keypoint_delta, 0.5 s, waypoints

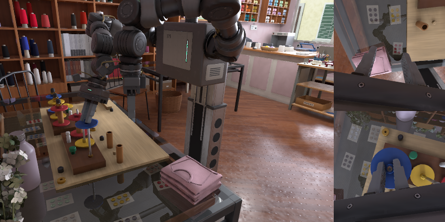R -286 344 783, -25 88 -40, -86 0 51, 16. L -104 267 684, 0 100 0, -20 0 98, 47. Base. Camera 548, 1 36 93, 100 -4 0

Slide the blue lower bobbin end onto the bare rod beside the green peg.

R504568500486499508513499492 L500500500 B500500500
